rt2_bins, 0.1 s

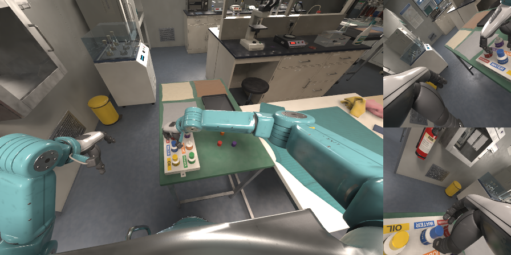R 479 29 918, 1 0 -100, 69 73 0, 45, tips 15 17 125, 21 76 126, 4 76 125. L 379 254 1020, 0 0 -100, -100 0 0, 96, tips 15 12 123, 21 -106 124, 4 -106 125. Base. Head -8 50. Camera 123 -11 1426, 64 -9 -77, -14 -99 0

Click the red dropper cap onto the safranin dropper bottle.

0 129 118 132 128 129 128 136 128 128 128 128 128 128 128 128 128 128 128 128 128 128 128 0 128 128 128 128 128 128 128 128 128 128 128 128 128 128
